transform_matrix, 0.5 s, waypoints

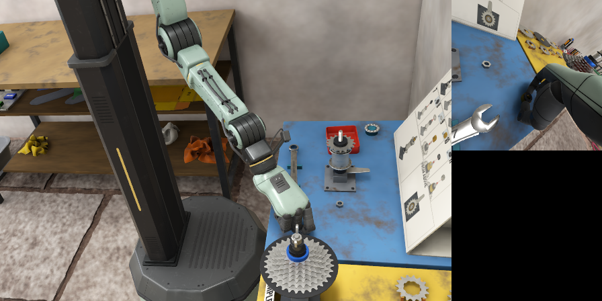R 429 -425 819, 2 -3 -100, 64 -77 4, 11, tips 23 35 129, 23 76 131, 8 54 76, -14 52 67. Base. Camera 491 -1179 1679, -20 76 -62, 98 14 -14
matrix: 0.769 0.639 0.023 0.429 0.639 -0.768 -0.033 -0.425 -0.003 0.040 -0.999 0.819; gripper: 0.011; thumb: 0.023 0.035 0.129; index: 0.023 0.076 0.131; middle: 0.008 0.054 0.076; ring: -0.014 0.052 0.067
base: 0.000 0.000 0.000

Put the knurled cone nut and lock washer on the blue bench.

gripper: 0.014; thumb: 0.023 0.032 0.129; index: 0.023 0.078 0.131
